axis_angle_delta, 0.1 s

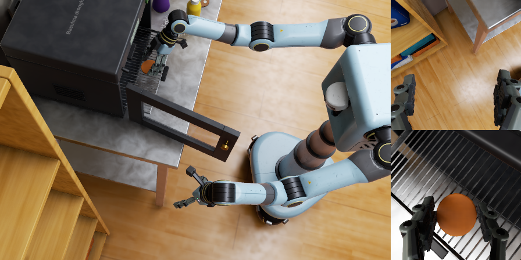R 785 -245 1088, 48 28 -83, 36 -93 -10, 61. L 682 264 1089, 37 -24 -90, -77 -61 -16, 104. Camera 837 600 2580, -13 -35 -93, -99 11 9

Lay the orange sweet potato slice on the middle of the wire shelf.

right position: -0.4 0.2 -0.7; rotation: -0.67 -0.74 -0.07 0.2; gripper: 5.8
left position: 0.0 0.0 0.0
